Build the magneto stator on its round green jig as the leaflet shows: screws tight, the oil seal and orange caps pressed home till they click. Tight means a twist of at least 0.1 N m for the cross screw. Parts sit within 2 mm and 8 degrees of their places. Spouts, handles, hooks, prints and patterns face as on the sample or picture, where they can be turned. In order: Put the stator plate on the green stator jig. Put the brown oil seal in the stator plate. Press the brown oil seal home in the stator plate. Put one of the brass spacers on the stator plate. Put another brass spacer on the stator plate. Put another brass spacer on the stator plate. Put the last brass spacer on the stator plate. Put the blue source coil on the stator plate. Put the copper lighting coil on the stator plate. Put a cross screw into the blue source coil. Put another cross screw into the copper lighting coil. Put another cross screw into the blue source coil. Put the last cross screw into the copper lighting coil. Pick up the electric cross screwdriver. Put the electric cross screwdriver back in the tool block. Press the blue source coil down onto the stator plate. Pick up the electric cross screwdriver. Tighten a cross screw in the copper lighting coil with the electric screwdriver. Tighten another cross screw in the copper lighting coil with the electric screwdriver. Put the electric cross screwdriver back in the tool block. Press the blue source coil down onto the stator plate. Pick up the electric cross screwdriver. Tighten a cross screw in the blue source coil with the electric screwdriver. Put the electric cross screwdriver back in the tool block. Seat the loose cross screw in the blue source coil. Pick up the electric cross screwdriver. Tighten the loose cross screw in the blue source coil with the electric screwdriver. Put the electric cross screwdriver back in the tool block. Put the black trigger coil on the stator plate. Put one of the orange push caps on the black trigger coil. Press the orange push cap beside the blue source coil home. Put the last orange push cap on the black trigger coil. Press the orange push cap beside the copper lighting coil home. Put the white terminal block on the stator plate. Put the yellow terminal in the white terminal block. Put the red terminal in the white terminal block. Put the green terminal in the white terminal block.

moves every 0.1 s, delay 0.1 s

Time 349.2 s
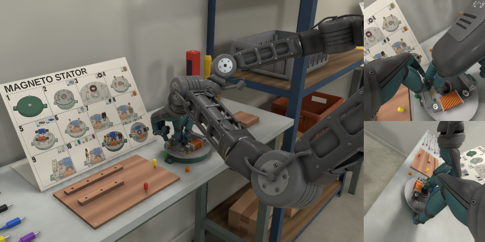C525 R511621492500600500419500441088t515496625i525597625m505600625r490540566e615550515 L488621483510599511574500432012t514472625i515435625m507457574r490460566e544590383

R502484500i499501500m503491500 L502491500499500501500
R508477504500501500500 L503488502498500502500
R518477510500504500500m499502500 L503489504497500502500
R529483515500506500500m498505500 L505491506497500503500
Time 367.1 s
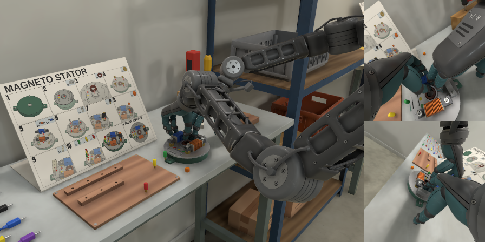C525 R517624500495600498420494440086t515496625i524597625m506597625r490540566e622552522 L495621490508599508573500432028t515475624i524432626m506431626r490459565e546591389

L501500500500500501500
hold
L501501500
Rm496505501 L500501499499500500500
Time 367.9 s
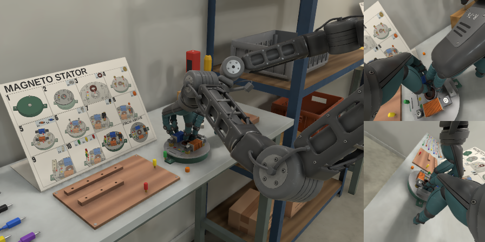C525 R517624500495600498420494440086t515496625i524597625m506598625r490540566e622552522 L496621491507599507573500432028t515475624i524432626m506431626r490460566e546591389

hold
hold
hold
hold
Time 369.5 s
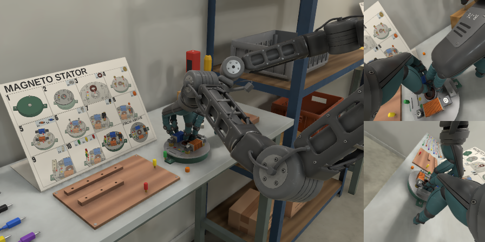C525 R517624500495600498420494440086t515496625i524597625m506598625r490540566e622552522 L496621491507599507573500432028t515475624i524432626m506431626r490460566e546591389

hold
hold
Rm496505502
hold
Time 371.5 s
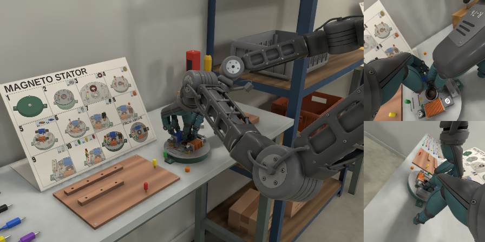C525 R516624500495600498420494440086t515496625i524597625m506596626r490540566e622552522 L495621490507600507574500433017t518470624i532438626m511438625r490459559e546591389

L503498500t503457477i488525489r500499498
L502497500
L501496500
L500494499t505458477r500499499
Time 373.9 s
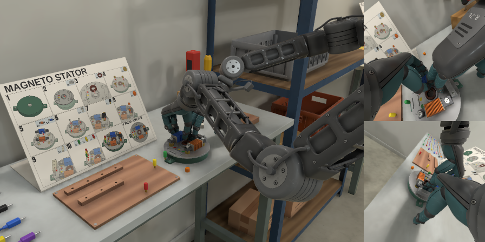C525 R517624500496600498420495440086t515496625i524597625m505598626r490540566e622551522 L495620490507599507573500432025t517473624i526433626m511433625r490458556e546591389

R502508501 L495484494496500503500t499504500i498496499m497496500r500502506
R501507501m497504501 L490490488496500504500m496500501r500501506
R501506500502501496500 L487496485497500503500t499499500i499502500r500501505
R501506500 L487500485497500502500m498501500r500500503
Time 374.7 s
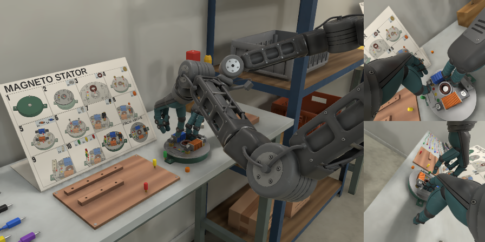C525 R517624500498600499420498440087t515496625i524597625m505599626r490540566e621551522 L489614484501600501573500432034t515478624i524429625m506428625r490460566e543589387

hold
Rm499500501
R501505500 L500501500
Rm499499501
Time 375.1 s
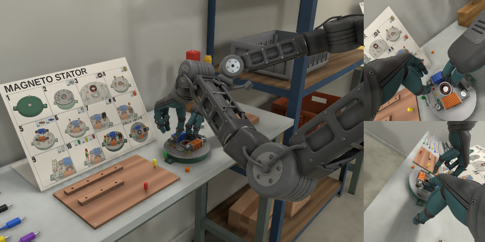C525 R517624500498600499420498440087t515496625i524597625m506599625r490540566e621551522 L489614484501600501573500432034t515478624i524429625m506428625r490460566e543589387

L500501500
Rm499499500
hold
Rm499498500
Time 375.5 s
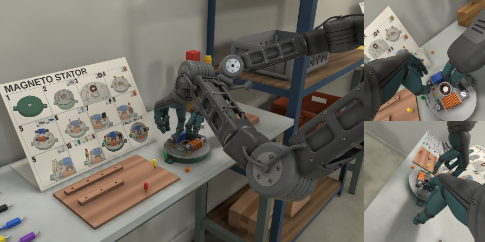C525 R517624500498600499420498440087t515496625i524597625m506599625r490540566e621551522 L489614484501600501573500432034t515478624i524429625m506428625r490460566e543589387

Rm500498501
Li500499500
Rm500497501 Lt500504501i499494501m500505497
Lt500515502i497482502m499518485
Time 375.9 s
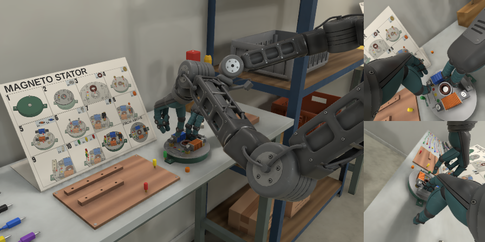C525 R517624500498600499420498441087t515496625i524597625m506599625r490540566e621551522 L489614484501600501573500432035t515478624i524428625m506428625r490460566e543589387

Lt500526501i494473501m499528465
Lt500529498i493474497m500520462
Li494484497m501509468
Rm499497500 Li497493498m501502486
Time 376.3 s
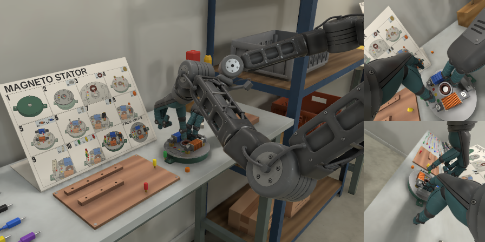C525 R517624500498600499420498441087t515496625i524597625m506598625r490540566e621551522 L489614484501600501573500432067t515509624i516397624m506456583r490460566e543589387

Lm501501494
Rm499496501 Lm500500496
hold
hold
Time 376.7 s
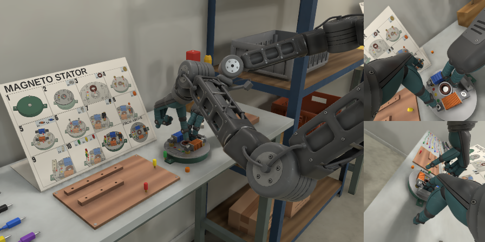C525 R517624500498600499420498441086t515496625i524597625m506598625r490540566e621551522 L489614484501600501573500432071t515512623i515395624m506457575r490460566e543589387

Lt500498501i500502501
Lt500489501i500511501
Lt500489501i500511501
L500501500t500487500i499513500
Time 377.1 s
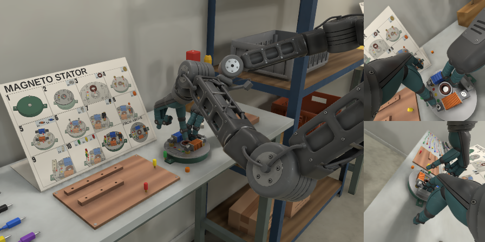C525 R517624500498600499420498441086t515496625i524597625m506597625r490540566e621551522 L489614484501600501573500432059t515505624i516405625m506457574r490460566e543589387

Lt500492500i499513500
Li500513500
Lt500496498i500513500
Rm500497501 Lt500490500i500512500
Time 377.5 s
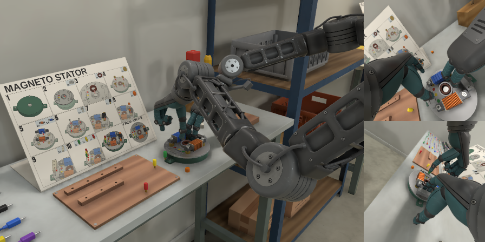C525 R517624500498600499420498441086t515496625i524597625m506597625r490540566e621551522 L489614484501600501573500432042t515495624i515420625m506457574r490460566e543589387

Lt500488500i500512500
Lt500488500i500512500
Lt500490500i500505500
Lt500490500i500504500
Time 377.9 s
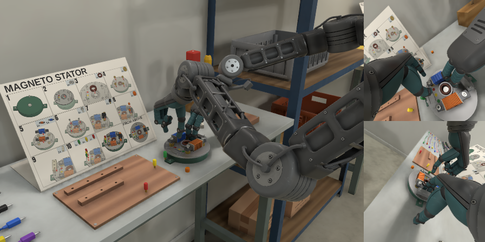C525 R517624500498600499420498441086t515496625i524597625m506597625r490540566e621551522 L489614484501600501573500432021t515481624i515434625m506457574r490460566e543589387

Lt500490500i500502500
Lt500495499i501509498
Lt500501500i500501500
Lt501494498i501506498
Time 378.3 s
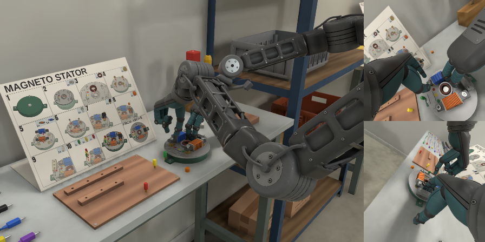C525 R517624500498600499420498441086t515496625i524597625m506597625r490540566e621551522 L489614484501600501573500432011t515474624i516439625m506457574r490460566e543589387

Lt502479494i503517494m500500497r500500498
Rm499498500 Lt500499500i500499500m500499500r500500501
Lt500494499i500504499m500500499r500500499
Lt499509503i498488503m500500502r500500501
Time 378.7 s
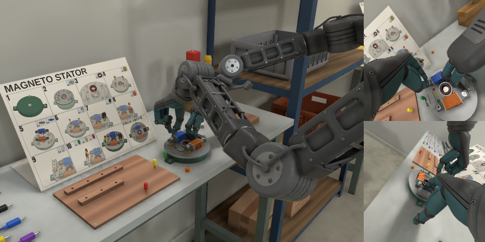C525 R517624500498600500420498441086t515496625i524597625m506597625r490540566e621551522 L489614484501600501573500432001t516466622i517444623m506456573r490460565e543589387

hold
Li499492502
L501501500i499497501
Rm500497501
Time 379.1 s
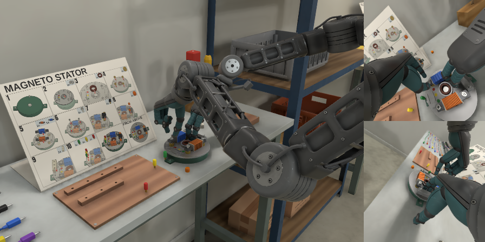C525 R517624500498600500420498441086t515496625i524597625m506598625r490540566e621551522 L489614484501600501573500432009t515470624i516436625m506457574r490460566e543589387

hold
L500501500
hold
hold
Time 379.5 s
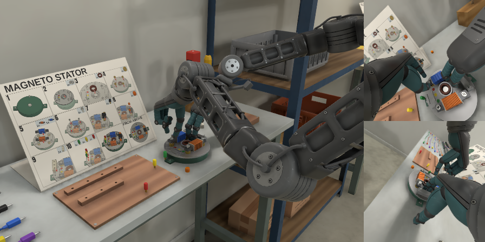C525 R517624500498600500420498441086t515496625i524597625m506597625r490540566e621551522 L489615484501600501573500432009t515471624i515436625m506457574r490460566e543589387

Rm499497502 L501501500
hold
hold
hold
L500501499
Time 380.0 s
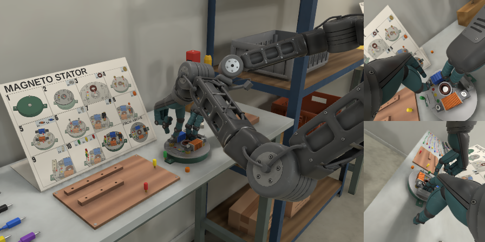C525 R517624500498600499420498441086t515496625i524597625m506597626r490540566e621551522 L489615484501600501573500432009t515471624i515436625m506457574r490460566e543589387

hold
Rm499498500 L500501500
L501501500
L501501500
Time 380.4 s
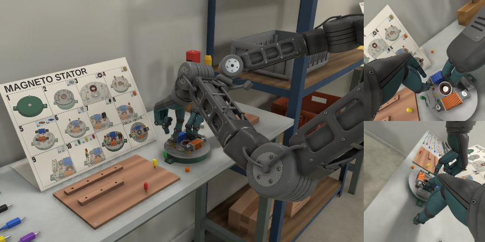C525 R517624500498600499420498441086t515496625i524597625m506597625r490540566e621551522 L489615484501600501573500432009t515471624i515436625m506457574r490460566e543589387

hold
Rm500498501 L500501500
hold
L501501500
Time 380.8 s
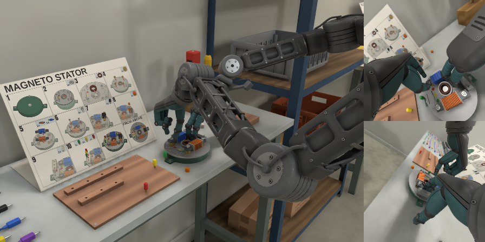C525 R517624500498600499420498441086t515496625i524597625m506597625r490540566e621551522 L489616484501600501573500432009t515471624i515436625m506457574r490460566e543589387

hold
hold
hold
Rm499498501 L500501500
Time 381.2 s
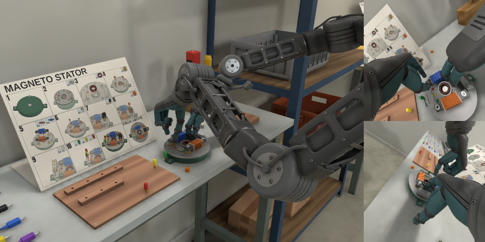C525 R517624500498600499420498441086t515496625i524597625m507597625r490540566e621551522 L489616484501600501573500432009t515471624i515436625m506457574r490460566e543589387

hold
hold
hold
hold
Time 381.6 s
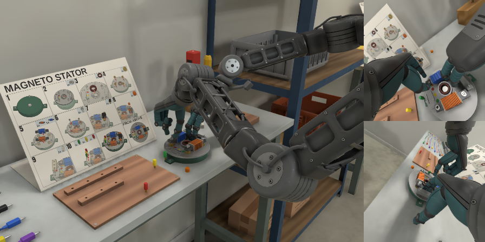C525 R517624500498600499420498441086t515496625i524597625m506597625r490540566e621551522 L489616484501600501573500432009t515471624i515436625m506457574r490460566e543589387

hold
hold
hold
L501501499
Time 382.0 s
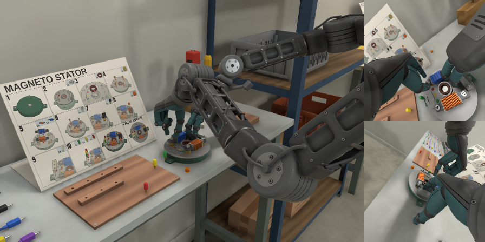C525 R517624500498600499420498441086t515496625i524597625m506597625r490540566e621551522 L489616484501600501573500432009t515471624i515436625m506457574r490460566e543589387

hold
hold
L500500500
hold
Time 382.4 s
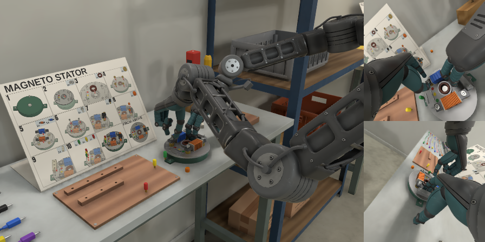C525 R517624500498600499420498441086t515496625i524597625m506597625r490540566e621551522 L489616484501600501573500432009t515471624i515436625m506457574r490460566e543589387

hold
hold
hold
hold
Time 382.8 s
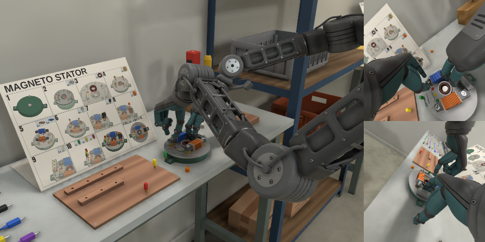C525 R517624500498600500420498440086t515496625i524597625m506597625r490540566e621551522 L489616484501600501573500432009t515471624i515436625m506457574r490460566e543589387

hold
L500502500500499500500
L500504500
L500505500
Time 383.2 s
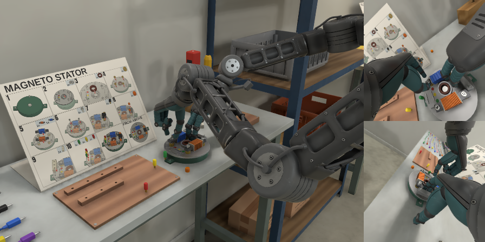C525 R517624500498600500420498440086t515496625i524597625m506597625r490540566e621551522 L489617484501600501574500432009t515471624i515436625m506457574r490460566e543589387

L500505500
L500504500
hold
hold
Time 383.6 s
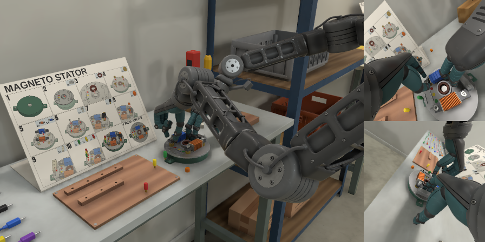C525 R517624500498600500420498441086t515496625i524597625m506597625r490540566e621551522 L489618484501600501574500432009t515471624i515436625m506457574r490460566e544589387

hold
hold
Lt500495500i501504500
hold
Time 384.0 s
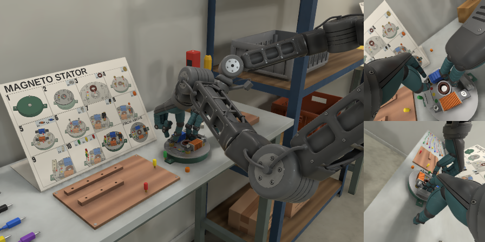C525 R517624500498600500420498441086t515496625i524597625m506597625r490540566e621551522 L489618484501600501574500432008t515470624i515437625m506457574r490460566e544589387

Lt500495500i500505500
Lt500496500i500504500
Lt500496500i500505500
Lt500501500i501505500
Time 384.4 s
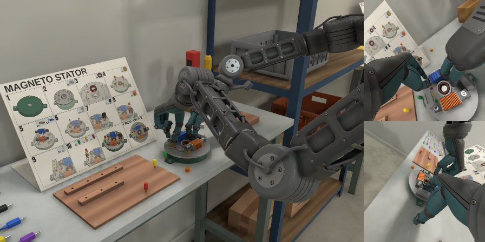C525 R517624500498600500420498441086t515496625i524597625m506597625r490540566e621551522 L489618484501600501574500432000t515465625i516442626m506457574r490460566e544589387

Li501505500
Lt500495499i500503499m500500499
Lt501489497i501506497m500500497r500500497
Rm499498500 Li501507496
